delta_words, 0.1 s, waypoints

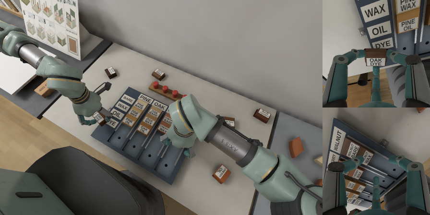R 57 581 164, 0 100 0, -48 0 -88, 67, tips 0 -41 147, 36 21 146, -36 20 147. L -252 580 266, 3 100 -1, 96 -3 -26, 46, tips 0 34 147, 30 -18 147, -20 -12 144. Base. Camera 655, -2 88 47, 100 2 0

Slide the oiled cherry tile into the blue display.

R right 111 down 2 near 70 cw 37 close 1t500500500i500500500m501500500 L right 95 down 1 near 86 tipnear 2 ccw 13 tipright 1 close 14t500487497i487514495m504503498 B500500500
